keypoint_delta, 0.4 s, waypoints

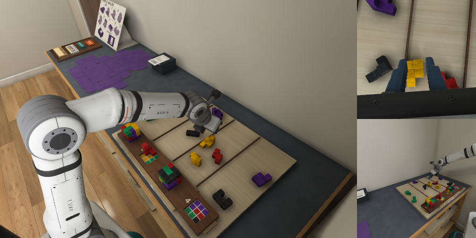R 88 612 588, 33 86 38, 75 0 -66, 28. Camera 725, -4 69 73, 100 6 0

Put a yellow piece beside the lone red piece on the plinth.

R500557498501501499500501499
